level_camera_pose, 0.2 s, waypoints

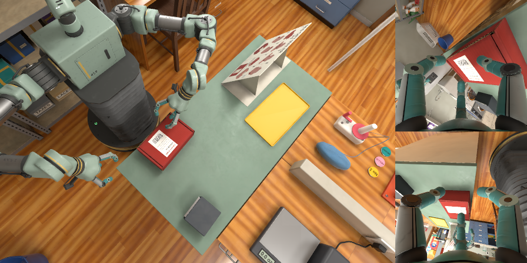R -264 888 115, 35 93 10, -27 0 96, 70, tips 0 -43 147, 37 21 147, -37 21 147. L -51 924 341, -50 76 -40, 58 64 49, 68, tips 0 42 147, 36 -21 147, -36 -21 147. Base. Camera 1919, 9 95 29, 100 -10 0
R434722279535593510473500596070t500500500i500500500m500500500 L487731335450576460558564549068t500500500i500500500m500500500 B500500500

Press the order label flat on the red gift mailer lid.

L499727350462584462558554562070t500501500i501499500m499499500
